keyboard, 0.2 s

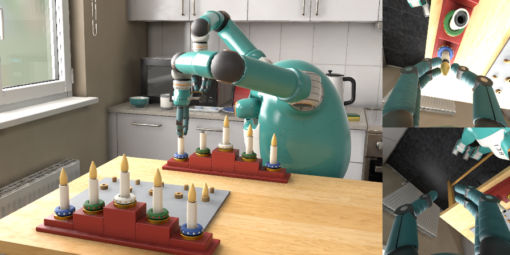R 38 218 1850, 1 100 1, 55 0 -84, 34, tips 0 -26 146, 12 24 146, -12 25 147. L -31 335 1575, -1 100 0, -12 0 -99, 17, tips 0 17 145, 12 -17 147, -12 -17 147. Base. Camera 467, 0 20 98, 100 -1 0

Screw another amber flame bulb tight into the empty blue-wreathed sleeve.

L> e1 x4 thumb 0 -3 0 index 0 5 0 middle 0 4 0
